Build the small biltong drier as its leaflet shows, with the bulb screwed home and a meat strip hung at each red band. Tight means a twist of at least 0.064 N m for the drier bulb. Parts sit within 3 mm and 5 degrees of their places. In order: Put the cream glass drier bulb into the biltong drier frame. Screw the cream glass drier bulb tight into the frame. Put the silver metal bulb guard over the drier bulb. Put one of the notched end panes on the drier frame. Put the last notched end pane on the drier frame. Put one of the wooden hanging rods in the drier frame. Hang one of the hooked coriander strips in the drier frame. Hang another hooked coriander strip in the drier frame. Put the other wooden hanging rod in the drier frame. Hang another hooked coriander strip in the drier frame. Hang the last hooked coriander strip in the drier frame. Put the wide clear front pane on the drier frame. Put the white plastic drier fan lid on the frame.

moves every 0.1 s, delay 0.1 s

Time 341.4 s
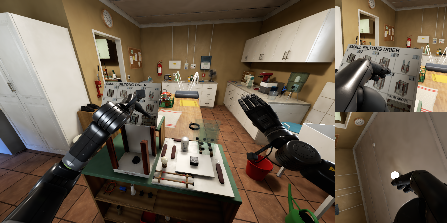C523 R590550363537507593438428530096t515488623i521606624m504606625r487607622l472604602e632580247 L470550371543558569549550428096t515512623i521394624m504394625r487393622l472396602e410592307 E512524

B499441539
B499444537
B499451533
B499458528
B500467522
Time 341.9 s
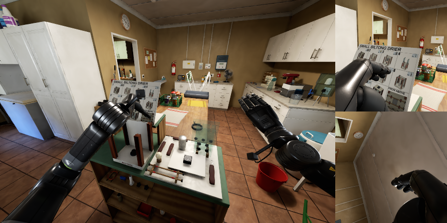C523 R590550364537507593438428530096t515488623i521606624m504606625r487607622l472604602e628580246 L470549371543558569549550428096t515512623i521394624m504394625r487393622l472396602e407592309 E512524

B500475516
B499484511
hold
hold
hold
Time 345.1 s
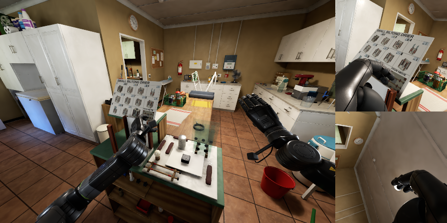C523 R590550363537507593438428530096t515488623i521606624m504606625r487607622l472604602e629580246 L479579373540542582572540444065t515493624i524414625m506412625r490460567l479461559e419618297 E512524

L514556501492482488500t500492500i500504500m500505500e542526487
L511556502489481488500t500503500i500498500m500501500l500500501e543521489
L507556503485480488500e542516491
L500555505483481489500m500499500e537511493
L494551508481482490500e531506496
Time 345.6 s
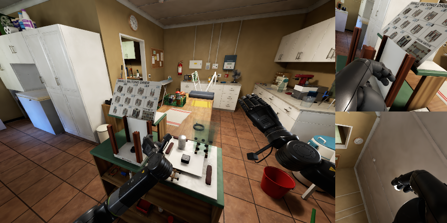C523 R590550363537507593438428530096t515488623i521606624m504606625r487607622l472604602e629580246 L484606374523549584592515465060t515491624i524415625m506415625r490460566l479461560e438627291 E512524

L490544510483487492500
L491533510487492494500
L493520508493496497500
hold
hold
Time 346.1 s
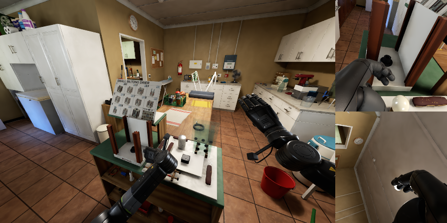C523 R590550363537507593438428530096t515488623i521606624m504606625r487607622l472604602e629580246 L480624378516564575598500479062t515492624i524415625m506415625r490460566l479461560e444628290 E512524

hold
L500508505
L500518511
L501525515
L501524514
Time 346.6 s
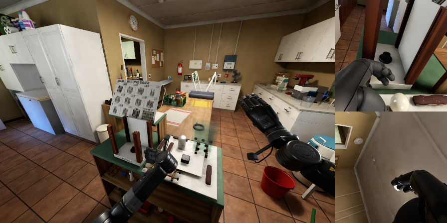C523 R590550363537507593438428530096t515488623i521606624m504606625r487607622l472604602e629580246 L481628381516564575598500479062t515492624i524415625m506415625r490460566l479461560e445628290 E512524

L501522513
L501518510e501498503
L500510506
hold
hold
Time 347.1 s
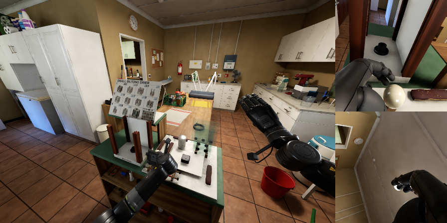C523 R590550363537507593438428530096t515488623i521606624m504606625r487607622l472604602e629580246 L481637386516564575598500479062t515492624i524415625m506415625r490460566l479461560e446628291 E512524

L499499499
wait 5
Lt500495500i500505500m500505500
hold
Lt500495500i500505500m500505500
Lt500496500i500505500m500505500
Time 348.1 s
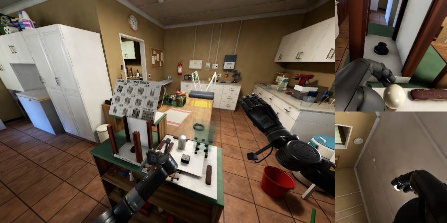C523 R590550363537507593438428530096t515488623i521606624m504606625r487607622l472604602e629580246 L482637386516564575598500479053t515487624i524419625m506420625r490460566l479461560e446628291 E512524

Lt500496500i500505500m500505500
Lt500496500i500505500m500505500
Lt500496500i500505500m500505500
Lt500496500i500505500m500505500
Lt500496500i500505500m500505500
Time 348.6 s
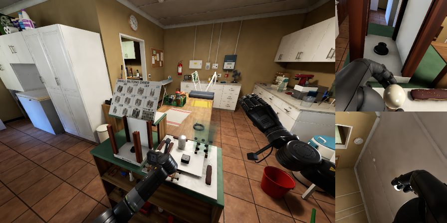C523 R590550363537507593438428530096t515488623i521606624m504606625r487607622l472604602e629580246 L482637386516564575598500479040t515482624i524427625m506427625r490460566l479461560e446628291 E512524

Lt500496500i500505500m500505500
Lt500497500i500501500m500501500
Lt500491498i499503499m500503498r500499499l500500499
Lt501486497i499505498m500505497r500500497l501500497
Lt501485497i499507499m500507498
Li499508498m500508498r500500497l501499497
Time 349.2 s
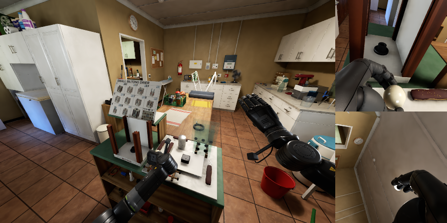C523 R590550363537507593438428530096t515488623i521606624m504606625r487607622l472604602e629580246 L482637386516564575598500479036t515480624i524429625m506429625r490460564l479461558e446628291 E512524

Lr500500497l501499497
hold
Lt501485497i499507499m500507498r500500497l500500498
hold
Lr500499497l500500498
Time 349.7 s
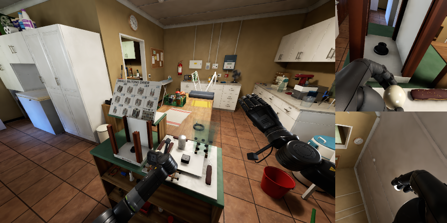C523 R590550363537507593438428530096t515488623i521606624m504606625r487607622l472604602e629580246 L482637386516564575598500479036t515480624i524429625m506429625r490460560l479460554e446628291 E512524

hold
hold
Lr500499499l500499499
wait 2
Lr499499499l500499499
L498494499
L498485499
L499471500
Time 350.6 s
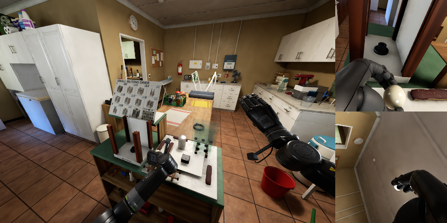C523 R590550363537507593438428530096t515488623i521606624m504606625r487607622l472604602e629580246 L482637386516564575598500479036t515480624i524429625m506429625r490458556l478458551e446628291 E512524

L501458500501500500500
L503448501503500500500
L506442502506500500500e507483518
L507440503509500500500e507481520
L506439504510500500500e507480520
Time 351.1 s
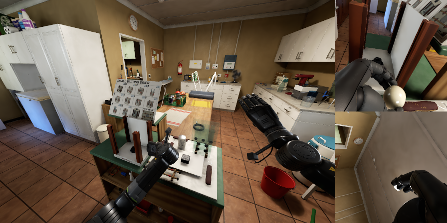C523 R590550363537507593438428530096t515488623i521606624m504606625r487607622l472604602e629580246 L483617387516561577598501479035t515480624i524430625m506429625r490458556l478458551e449623296 E512524

L501438505510500499500e506480519
L495438506509501498500e504479519
L487440508507502497500e498478518
L477443509504503496500e492478518
L466450510501504496500e484479517
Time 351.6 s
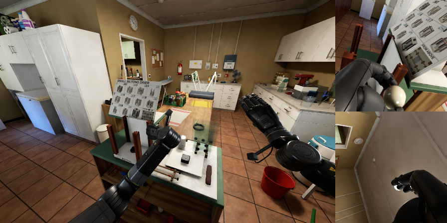C523 R590550363537507593438428530096t515488623i521606624m504606625r487607622l472604602e629580246 L483588390518549585598502479035t515480624i524430625m506429625r490458556l478458551e450614305 E512524

L454460511498506496500e475482513
L445476512495509496500e467488507
L440494512492511497500e460496500
L442515511491512499500e457505492
L447529510492513502500
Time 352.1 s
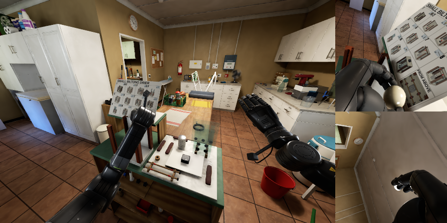C523 R590550363536507593438428530096t515488623i521606624m504606625r487607622l472604602e629580246 L460574396532553579594494466035t515480624i524430625m506429625r490458556l478458551e434607309 E512524

L454540508494513503500
L463548506495513504500
L471554505497512504500
L478557504498511505500
L484558503500510505500e478518471
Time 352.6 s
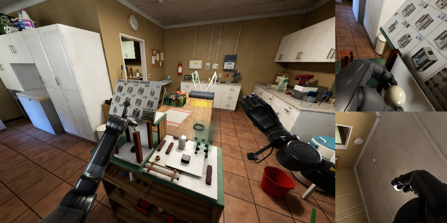C523 R590550363537507593438428530096t515488623i521606624m504606625r487607622l472604602e629580246 L442595400544562565585495447035t515480624i524430625m506429625r490458556l478458551e418616297 E512524

L489558502501508504500e482517472
L494553501501506503500
L497542500501504502500
L499526499
L500512499
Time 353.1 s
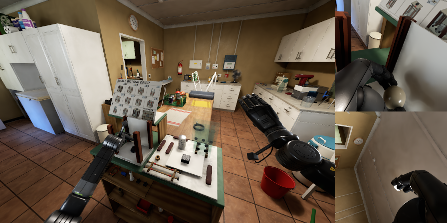C523 R590550363537507593438428530096t515488623i521606624m504606625r487607622l472604602e629580246 L439619401547564560579500438035t515480624i524430625m506429625r490458556l478458551e413622288 E512524

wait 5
L500498499
hold
L500498499
hold
hold
L499505499
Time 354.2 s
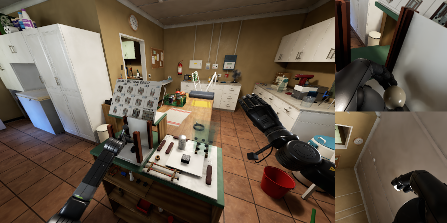C523 R590550363537507593438428530096t515488623i521606624m504606625r487607622l472604602e629580246 L439622401548564560579500438035t515480624i524430625m506429625r490458556l478458551e413623287 E512524

L499511499
L499513499
L499510499
L499508499
L500507499499501500500
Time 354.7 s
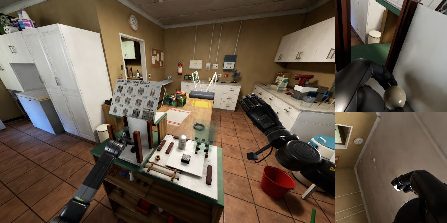C523 R590550363537507593438428530096t515488623i521606624m504606625r487607622l472604602e629580246 L438626401548564561579500438035t516480624i524430625m506430625r490458556l478458551e414624285 E512524

L499505500499504500500
L498501501500509500500
L498499501501514500500t498487498r500499499
L498499501501516500500
L498499501500516500500
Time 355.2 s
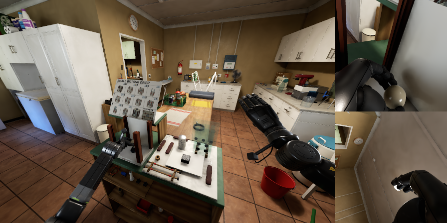C523 R590550363537507593438428530096t515488623i521606624m504606625r487607622l472604602e629580246 L438628401555564554570500429035t517480624i523429626m506429625r490457556l478458551e408622285 E512524

L498499501500513501500
L499499500500508501500
Lt497486497i500508498
hold
L500499499501500500500
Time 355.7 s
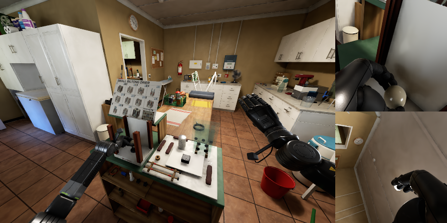C523 R590550363537507593438428530096t515488623i521606624m504606625r487607622l472604602e629580246 L438628401562565544558499419035t517480624i524429625m506430625r490457556l478458551e404618286 E512524

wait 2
Lt498493499i500503499m500503499
Lt500501500i499500500m500501500
Li500499500m500499500
Lt500502500i500498500m500498500
Lt500502500i500498500m500497500
Lt500502500i500497500m500497500
Lt499507500i500491500m500491500r500501504l501502502
Lt498507500i500491500m500491500r500501503l501502503
Lt498505500r500502507l501502506
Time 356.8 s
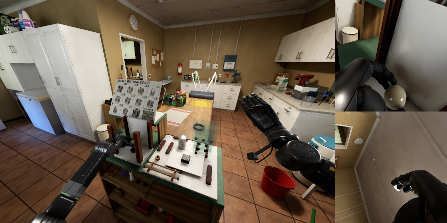C523 R590550363537507593438428530096t515488623i521606624m504606625r487607622l472604602e629580246 L438628401562564545558500419045t517484625i524424626m506424625r490457556l478459551e404618285 E512524

Lr500501504
hold
Lr500500502l500500502
Lr500500502l500500502
Lr500500502
L502498499503503504500r500500502l500500502
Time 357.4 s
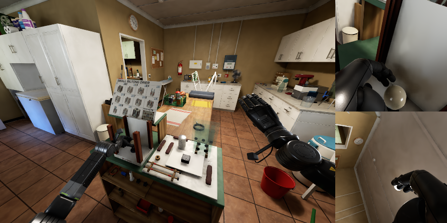C523 R590550363537507593438428530096t515488623i521606624m504606625r487607622l472604602e629580246 L438628401562564545558500419057t515490624i524418625m506418625r490459564l478461559e404618285 E512524

L504496500507507511500e493495499
L508494498514513520500e488493497
L511492494520518528500r500501501e482491493
L511494490521519530500
L508497488518517527500
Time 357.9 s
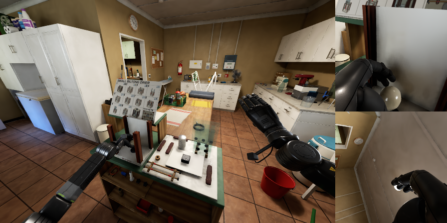C524 R590550363537507593438428530096t515488623i521606624m504606625r487607622l472604602e629580246 L441626400549572549534535413057t515490624i524418625m506418625r490460566l478461560e398615283 E512524

L507500489512512518500
L509500491506506509500
L512500492502502502500
L512500491
L509500488
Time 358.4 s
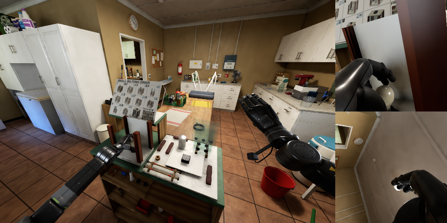C524 R590550363537507593438428530096t515488623i521606624m504606625r487607622l472604602e629580246 L446627396542574552518549415058t515490624i524418625m506415626r490460566l478461560e396616280 E512524

L504499486m500503500
L499499485
L495499486m500504499
L492500489
L488500492
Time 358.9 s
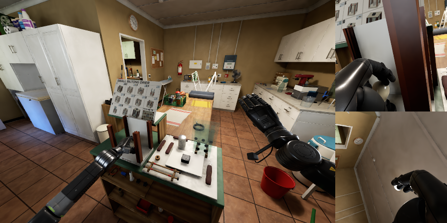C523 R590550363537507593438428530096t515488623i521606624m504606625r487607622l472604602e629580246 L446626391543574552518549415057t515490624i524418625m507417625r490460566l478461560e395617276 E512524

L486500495m499502500
L484501499
L484501504
L487501509m498498501
L491502512m498496502
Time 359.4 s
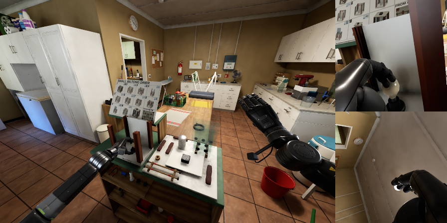C523 R590550364537507593438428530096t515488623i521606624m504606625r487607622l472604602e629580247 L440626390543574552518550415055t515490624i524418625m507421624r490460566l478461560e391615274 E512524

L496502515m499495502
L501502515m500493502
L506503515m500492502
L511502513m500496501
L512500508m501499501
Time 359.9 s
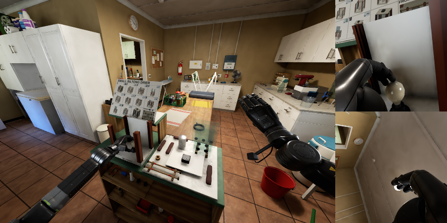C523 R590550363537507593438428530096t515488623i521606624m504606625r487607622l472604602e629580246 L440627397543574552519549415059t515490625i524418625m505414626r490460566l478461560e393613279 E512524

L513499503m501500500
L513499499m501502500
L512498495m500503499
L511498491m500504499
L509499488m500504499
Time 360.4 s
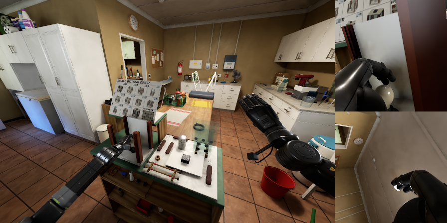C523 R590550363537507593438428530096t515488623i521606624m504606625r487607622l472604602e629580246 L445627396543574552518549415058t515490624i524418625m506415626r490460566l478461560e396616280 E512524

L505499486
L500499485m500504500
L495500486
L491500488m499503500
L488500491m499503499
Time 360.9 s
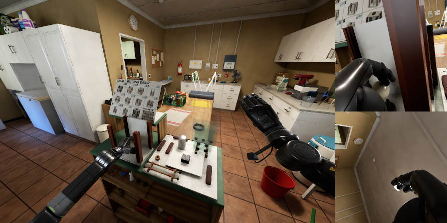C523 R590550363537507593438428530096t515488623i521606624m504606625r487607622l472604602e629580246 L446627390543574552518549415057t515490624i524418625m508418626r490460566l478461560e394618275 E512524

L485500495
L484501500m498500500
L485501505
L487501509m498496501
L491501512
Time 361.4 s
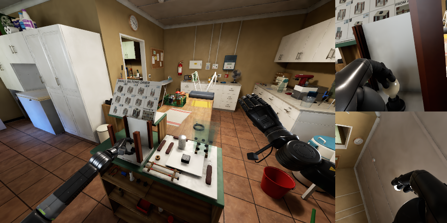C523 R590550364537507593438428530096t515488623i521606624m504606625r487607622l472604602e629580246 L440627390543574552518549415054t515490625i524418625m506423624r490460566l478461560e391615274 E512524

L495501515m500492502
L501501515m500489503
L507502515m501488504
L511503513m501493502
L512500509
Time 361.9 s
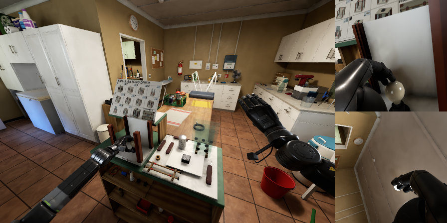C523 R590550363537507593438428530096t515488623i521606624m504606625r487607622l472604602e629580246 L440628397543574552519549415059t515489625i524417625m506412626r490460566l478461560e393614279 E512524

L513499503m501500500
L513498498m501504499
L512498494m500505499
L511498492
L508499489m500504500
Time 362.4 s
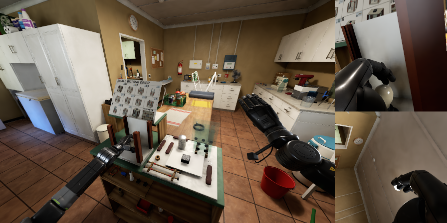C523 R590550363537507593438428530096t515488623i521606624m504606625r487607622l472604602e629580246 L446627396543574552518549415059t515490624i524417625m506414626r490460566l478461560e397617280 E512524

L505500487e497503491
L502500488m500504499
Lm499504499
L499499497m499504499
hold
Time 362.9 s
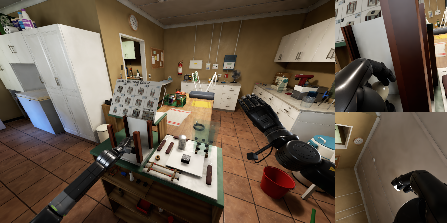C523 R590550363537507593438428530096t515488623i521606624m504606625r487607622l472604602e629580246 L447628393543574552518549415057t515490624i524417625m507417625r490460566l478461560e396618277 E512524

hold
hold
L496500495m499502500
L493499491
L489500489
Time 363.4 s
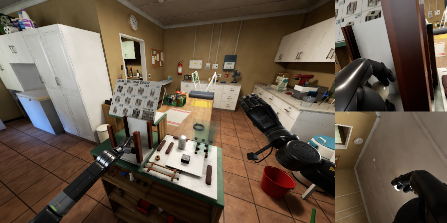C523 R590550363537507593438428530096t515488623i521606624m504606625r487607622l472604602e629580246 L446628391543574552518549415057t515490625i524417625m507418625r490460566l478461560e395617276 E512524

L485500492m498501500
L483501496
L484501501m498497501
L486501506m498496501
L489501510m499495502
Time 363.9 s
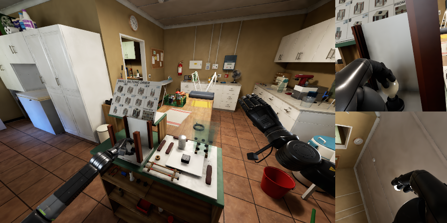C523 R590550364537506593438428530096t515488623i521606624m504606625r487607622l472604602e629580247 L440627390543574552518549415055t515490625i524417625m505422624r490460566l478461560e391615274 E512524

L493501513m499494502
L498501514m500492502
L503502514m500491502
L509502514m501493502
L511500511m501498500
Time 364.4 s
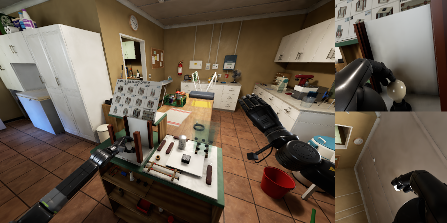C523 R590550363537507593438428530096t515488623i521606624m504606625r487607622l472604602e629580246 L439628396543574552519549415059t515489625i524417625m505414626r490460566l478461560e392613278 E512524

L512500507i499500500m502500500
L513498502m502502500
L513498497m501503500
L512498493m500504499
L510499490m500504499
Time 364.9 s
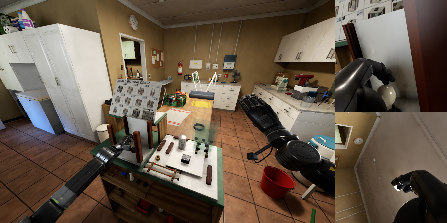C523 R590550363537507593438428530096t515488623i521606624m504606625r487607622l472604602e629580246 L444628397543574552518549415059t515490624i523417625m507414626r490460566l478461560e396616280 E512524

L507499488
L503499486m499505499
L499499485
L495500486m499505499
L490500489m499505500
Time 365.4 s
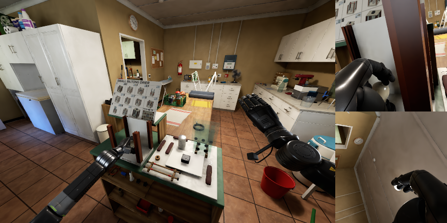C523 R590550363537507593438428530096t515488623i521606624m504606625r487607622l472604602e629580246 L446628391543574552518549415058t515490624i523417625m507417625r490460566l478461560e395618276 E512524

L486500492
L484501497
L484501501m498500500
L486502506
L488502509499499500500m498497501
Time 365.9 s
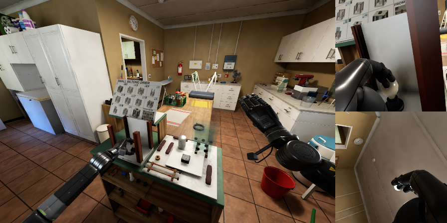C523 R590550364537507593438428530096t515488623i521606624m504606625r487607622l472604602e629580246 L440628390543574552518549415055t515490624i523417625m506422624r490460566l478461560e391616274 E512524

L492500511500495500500m499495501
L496499512500488500500m500492502
L502501515500477500500m500491502e552539508
L505502519500467500500e577545514
L507503519500465500500m501499500
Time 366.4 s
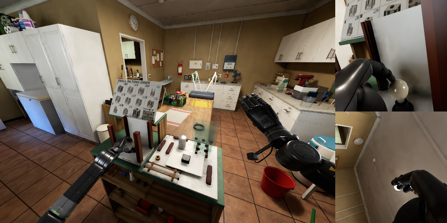C523 R590550363537507593438428530096t515488623i521606624m504606625r487607622l472604602e630580246 L438628396528574561539549422058t515489625i523417625m505415626r490460566l478461560e407626277 E512524

L508503516500469500500m501502500
L506501510500481500500
L503499504500491500500
hold
hold
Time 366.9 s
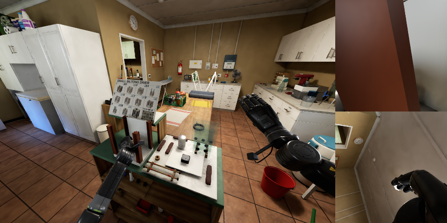C523 R590550363537507593438428530096t515488623i521606624m504606625r487607622l472604602e629580246 L439630401510575566560548436057t515490624i523417625m506417626r490460566l478461560e426632281 E512524

hold
Lt500495500i500505500m500505500
hold
Li500505500m500505500
L499499499t500496500i500505500m500505500
